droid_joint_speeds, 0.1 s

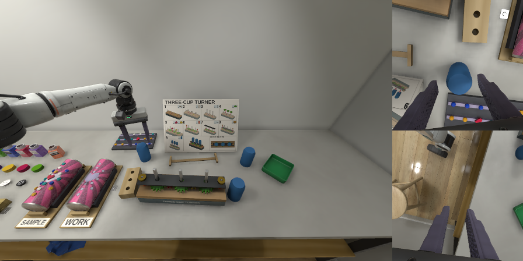R joints 133 84 -95 129 -61 116 -55, 270 -350 329, 0 0 -100, 96 28 0, 30. L joints 95 44 -102 64 -83 84 -133, 571 363 139, -1 -1 -100, -47 88 0, 72. Torso joints 389. Base. Head 10 38. Camera 155 14 571, 78 13 -61, 17 -99 0

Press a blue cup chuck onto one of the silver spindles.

[-0.01, -0.01, 0.00, -0.01, 0.00, -0.01, 0.00, 0.76, -0.06, -0.12, 0.01, -0.30, 0.02, -0.01, -0.03, 0.44, 0.000, 0.000, 0.000, 0.00, 0.00, 0.00]
